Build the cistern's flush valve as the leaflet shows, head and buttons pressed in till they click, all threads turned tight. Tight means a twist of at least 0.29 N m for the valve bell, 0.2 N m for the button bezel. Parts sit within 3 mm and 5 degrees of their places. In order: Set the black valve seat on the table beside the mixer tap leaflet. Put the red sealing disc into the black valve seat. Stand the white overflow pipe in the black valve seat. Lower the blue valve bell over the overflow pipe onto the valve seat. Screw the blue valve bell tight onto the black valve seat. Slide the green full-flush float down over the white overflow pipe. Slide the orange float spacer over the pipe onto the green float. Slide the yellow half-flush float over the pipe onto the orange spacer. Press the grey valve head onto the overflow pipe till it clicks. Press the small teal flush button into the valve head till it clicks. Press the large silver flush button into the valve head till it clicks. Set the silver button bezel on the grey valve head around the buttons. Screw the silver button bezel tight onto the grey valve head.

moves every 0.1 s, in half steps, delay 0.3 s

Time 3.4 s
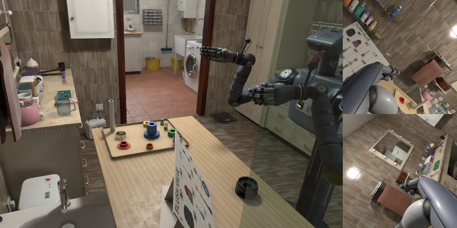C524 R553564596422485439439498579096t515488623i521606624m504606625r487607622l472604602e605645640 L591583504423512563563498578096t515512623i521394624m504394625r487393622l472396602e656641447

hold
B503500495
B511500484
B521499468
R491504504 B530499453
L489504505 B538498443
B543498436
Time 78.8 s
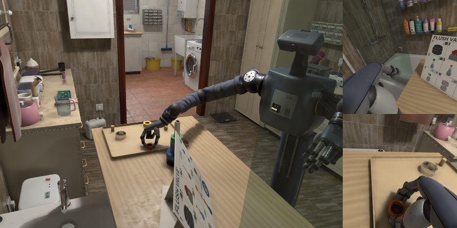C524 R479678547491591459402499520031t515524624i524570625m506570625r490540565l478539558e549640632 L607611417452588497537523590096t515513623i524395624m506394625r490460566l479461559e716602433

R500492500r500500497l500500498
R502478500r500500497l500500498
R502452500500498500500t500511498i499494499m499494499l500500498e491478504
R503428497r500501497l500501498e486468503
R507412494500496498500l500501498
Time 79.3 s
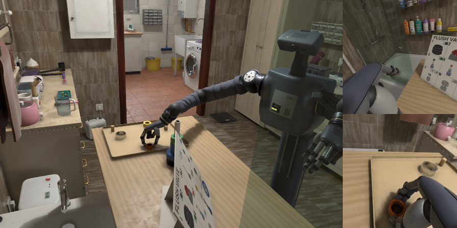C524 R479677547491591459402500520029t515525624i524570625m507570625r491540561l479540555e549639632 L607611417452588497537523590096t515513623i524395624m506394625r490460566l479461559e716602433

R510406492500494498500m500494498
R515404486500492500500r499501499l500501499
R522404479500492500500
R529406473500492500500
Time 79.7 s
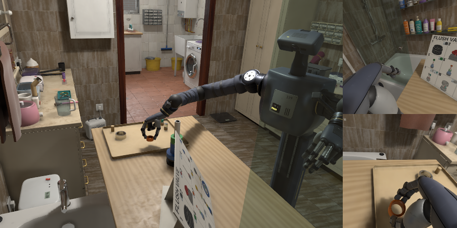C524 R480660546493591459402500518030t515524624i524569625m506570625r491541557l479541552e546633631 L607611417452588497537523590096t515513623i524395624m506394625r490460566l479461559e716602433

R536412468500492500500t501512497r500502499
R543418462500492500500
R550424456500492500500
R555434451500492500500e479476449
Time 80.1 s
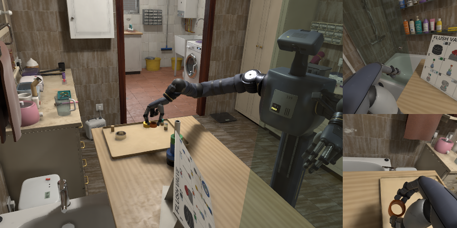C524 R486639541495591459401500512030t515524624i524569625m506569625r490541557l478541551e542628626 L607611417452588497537523590096t515513623i524395624m506394625r490460566l479461559e716602433

R560444446500492498500e480476447
R564460445500494498500
R562476447500496500500
R550496456
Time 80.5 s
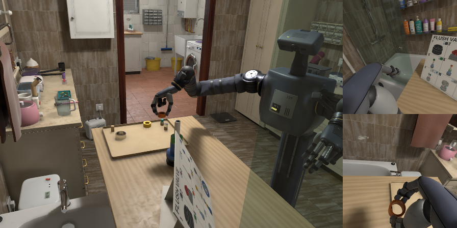C524 R497623531497591458400499506030t515524624i524569625m506569625r490543556l478541551e537623615 L607611417452588497537523590096t515513623i524395624m506394625r490460566l479461559e716602433

R537508465500498500500
R522514479
R510516492
hold
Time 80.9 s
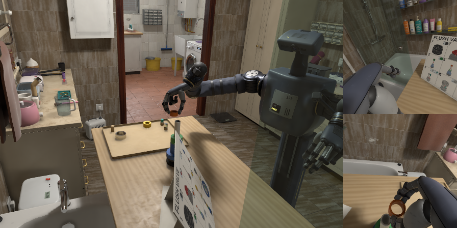C524 R510619520498591458400500503030t515524624i524569625m506569625r490543556l478541551e536623605 L607611417452588497537523590096t515513623i524395624m506394625r490460566l479461559e716602433

R502502500
hold
hold
R500504500502500500500
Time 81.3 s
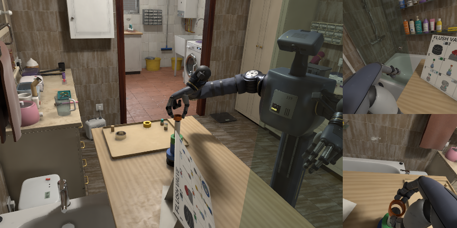C524 R512622518499591458400500503030t515524624i524569625m506569625r490543556l478541551e536624605 L607611417452588497537523590096t515513623i524395624m506394625r490460566l479461559e716602433

R500510500
R500516500502500500500
R498518500
R500514500
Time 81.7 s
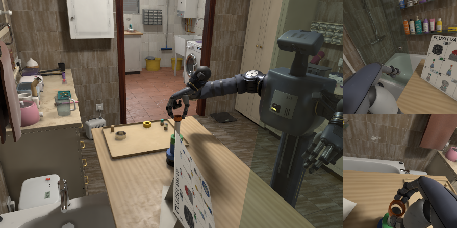C524 R512623518499591459400500503030t515524624i524569625m506569625r490543556l478541551e536624604 L607611417452588497537523590096t515513623i524395624m506394625r490460566l479461559e716602433

R500510500
R500506500
hold
hold
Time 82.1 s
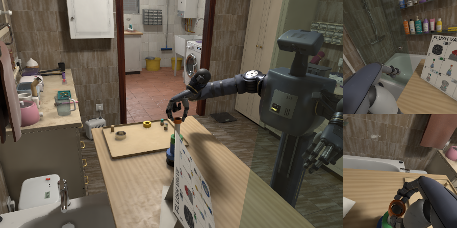C524 R512626518499592460400500503030t515524624i524569625m506569625r490543556l478541551e536626605 L607611417452588497537523590096t515513623i524395624m506394625r490460566l479461559e716602433

hold
R500512502
R500526502
R500544500
R500558500e509520523
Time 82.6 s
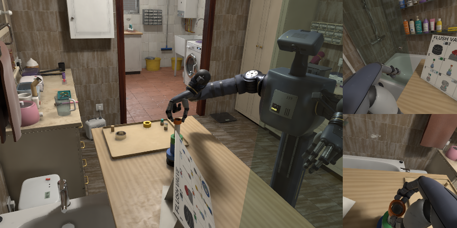C524 R512628518499592460400500503030t515524624i524569625m506569625r490543556l478541551e537627606 L607611417452588497537523590096t515513623i524395624m506394625r490460566l479461559e716602433

R500558502
R500548502
R500532500
R500516500t501509498i499495499m500496498
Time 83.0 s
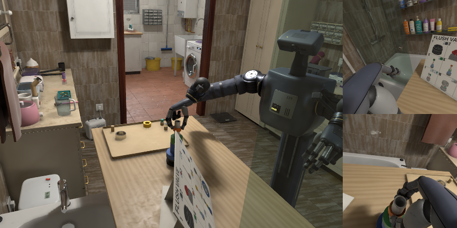C524 R512639518499592460400500503030t515524624i524569625m506569625r490543556l478541551e539631610 L607611417452588497537523590096t515513623i524395624m506394625r490460566l479461559e716602433

R500508500502500502500t500503500i500498500m500498500
Rt500499500i500501500m500501500
Rt500498500i500502500m500502501
Rt500497500i500504500m500504500
